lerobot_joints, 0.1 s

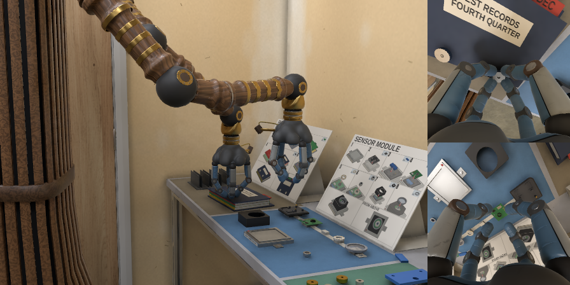R joints 20 37 -59 72 32 -93 11, 720 -89 159, -1 1 -100, 92 39 0, 40, tips 0 -30 179, 30 0 179, 0 29 178, -30 0 179. L joints -65 64 127 91 -57 -57 138, 543 110 51, 0 0 -100, 100 3 0, 18, tips 0 19 177, 19 0 177, 0 -19 176, -19 0 177. Torso joints 681. Base. Camera 419 -1686 525, 3 99 -16, 100 -3 0
{"right_j1.pos": 20.3, "right_j2.pos": 37.2, "right_j3.pos": -58.8, "right_j4.pos": 72.4, "right_j5.pos": 31.9, "right_j6.pos": -93.1, "right_j7.pos": 11.3, "right_grip.pos": 20, "right_thumb_x.pos": 0.0, "right_thumb_y.pos": -30.0, "right_thumb_z.pos": 179.1, "right_index_x.pos": 30.1, "right_index_y.pos": -0.1, "right_index_z.pos": 178.7, "right_middle_x.pos": 0.0, "right_middle_y.pos": 29.2, "right_middle_z.pos": 178.4, "right_ring_x.pos": -29.7, "right_ring_y.pos": 0.0, "right_ring_z.pos": 179.1, "left_j1.pos": -65.4, "left_j2.pos": 63.5, "left_j3.pos": 127.4, "left_j4.pos": 90.7, "left_j5.pos": -57.5, "left_j6.pos": -57.1, "left_j7.pos": 137.7, "left_grip.pos": 9, "left_thumb_x.pos": 0.0, "left_thumb_y.pos": 19.2, "left_thumb_z.pos": 176.7, "left_index_x.pos": 18.6, "left_index_y.pos": 0.1, "left_index_z.pos": 177.0, "left_middle_x.pos": -0.3, "left_middle_y.pos": -18.6, "left_middle_z.pos": 176.4, "left_ring_x.pos": -19.0, "left_ring_y.pos": 0.2, "left_ring_z.pos": 176.9, "t1.pos": 681.4, "forward.pos": 0.0, "left.pos": 0.0, "turn_left.pos": 0.0}

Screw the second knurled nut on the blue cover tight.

{"right_j1.pos": 20.3, "right_j2.pos": 37.2, "right_j3.pos": -58.8, "right_j4.pos": 72.5, "right_j5.pos": 31.9, "right_j6.pos": -93.1, "right_j7.pos": 11.3, "right_grip.pos": 20, "right_thumb_x.pos": 0.0, "right_thumb_y.pos": -29.9, "right_thumb_z.pos": 179.2, "right_index_x.pos": 30.5, "right_index_y.pos": -0.1, "right_index_z.pos": 179.0, "right_middle_x.pos": 0.0, "right_middle_y.pos": 29.5, "right_middle_z.pos": 178.6, "right_ring_x.pos": -29.3, "right_ring_y.pos": 0.0, "right_ring_z.pos": 179.1, "left_j1.pos": -68.7, "left_j2.pos": 59.5, "left_j3.pos": 123.7, "left_j4.pos": 90.7, "left_j5.pos": -54.4, "left_j6.pos": -61.5, "left_j7.pos": 117.7, "left_grip.pos": 2, "left_thumb_x.pos": 0.0, "left_thumb_y.pos": 10.9, "left_thumb_z.pos": 172.0, "left_index_x.pos": 3.6, "left_index_y.pos": 0.0, "left_index_z.pos": 168.6, "left_middle_x.pos": -0.2, "left_middle_y.pos": -5.1, "left_middle_z.pos": 168.9, "left_ring_x.pos": -4.0, "left_ring_y.pos": -0.2, "left_ring_z.pos": 168.9, "t1.pos": 681.5, "forward.pos": 0.0, "left.pos": 0.0, "turn_left.pos": 0.0}
